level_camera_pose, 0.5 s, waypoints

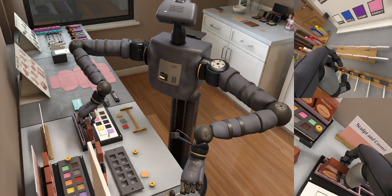R -296 899 1064, -1 100 0, -92 -1 -40, 18, tips 15 29 124, 23 62 126, 6 62 125, -10 43 56, -22 42 51. L 158 855 646, 0 100 0, 41 0 91, 10, tips 17 -29 106, 17 -65 108, 6 -44 74, -10 -40 66, -22 -39 59. Base. Camera 1019, 1 56 83, 100 -1 0
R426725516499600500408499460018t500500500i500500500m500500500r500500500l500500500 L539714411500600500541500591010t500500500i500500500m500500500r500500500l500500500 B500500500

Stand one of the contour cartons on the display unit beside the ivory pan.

R426725516499600500408499460024t500496500i500504500m500504500l501500500 Ll501500500
